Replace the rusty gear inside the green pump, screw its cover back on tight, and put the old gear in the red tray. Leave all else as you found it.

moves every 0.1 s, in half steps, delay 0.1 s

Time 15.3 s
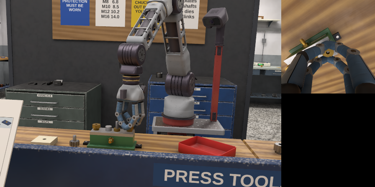C510 R495568496500600500589500455000t520499644i518505646m482502644r482496645e530450564

R500500500500388500500
R500498500500388500500
R500498500500392502500
R500500500500408502500t499508496i500482490m500486492r500516491
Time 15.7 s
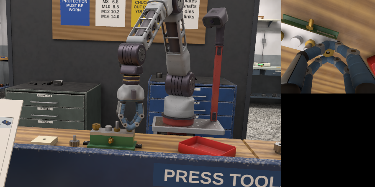C510 R495568496500600500594500535000t520499644i518505646m482502644r482495645e530450564

R500500500500430500500t499507497i500484492m500488494r500514493
R500500500500460500500t499506498i500485493m500489495r500513494
Rt499506497i500485492
hold
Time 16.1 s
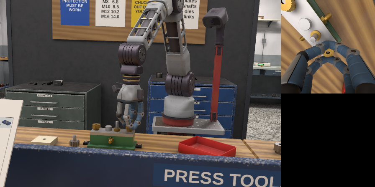C510 R495568496500600500563500577000t520499644i518505646m482502644r482495645e530450564

R500500500i500484492m500488494r500514493
Ri500485492m500489494
R500500500500502500500t499502499i500491495m500494497r500508496
R500498500500504500500t499494501i500502499m500505500r500498499
R500494500500508500500t499488502i500509501m500512502r500491501
